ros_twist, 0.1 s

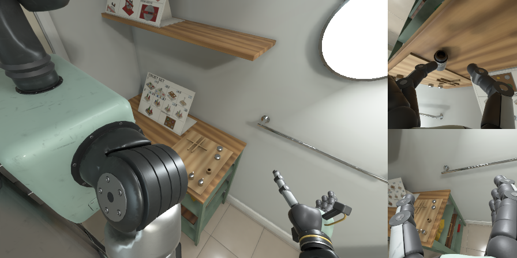R 408 -463 393, 91 35 -21, 30 -92 -25, 126, tips 0 -75 145, 23 74 147, 0 74 147, -23 74 147. L 378 280 67, 40 -35 -85, 66 75 0, 49, tips 0 34 145, 23 -102 129, 0 -33 147, -23 -102 130. Base. Camera 4 -382 851, 58 45 -68, 64 -76 4

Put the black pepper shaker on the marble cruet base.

right_twist: {linear: {x: 0.000, y: 0.000, z: 0.000}, angular: {x: 0.00, y: 0.00, z: 0.00}}
right_gripper: {position: 0.126}
right_thumb: {thumb_x: 0.000, thumb_y: 0.000, thumb_z: 0.000}
right_index: {index_x: 0.000, index_y: 0.000, index_z: 0.000}
right_middle: {middle_x: 0.000, middle_y: 0.000, middle_z: 0.000}
right_ring: {ring_x: 0.000, ring_y: 0.000, ring_z: 0.000}
left_twist: {linear: {x: -0.011, y: -0.092, z: -0.027}, angular: {x: -0.05, y: -0.04, z: -0.23}}
left_gripper: {position: 0.050}
left_thumb: {thumb_x: 0.000, thumb_y: 0.000, thumb_z: 0.000}
left_index: {index_x: 0.000, index_y: 0.000, index_z: 0.000}
left_middle: {middle_x: 0.000, middle_y: 0.000, middle_z: 0.000}
left_ring: {ring_x: 0.000, ring_y: 0.000, ring_z: 0.000}
cmd_vel: {linear: {x: 0.000, y: 0.000}, angular: {z: 0.00}}
